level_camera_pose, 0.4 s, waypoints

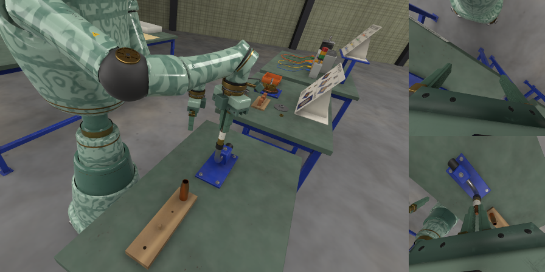R 112 340 536, 0 100 0, 57 0 -82, 9. L 17 481 780, 0 100 0, 11 0 99, 110. Base. Camera 1376, 8 58 81, 99 -14 0
R528585384500600500557500418009 L504620445500600500511500599110 B500500500

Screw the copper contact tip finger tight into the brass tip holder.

R528585384500600501473501404007
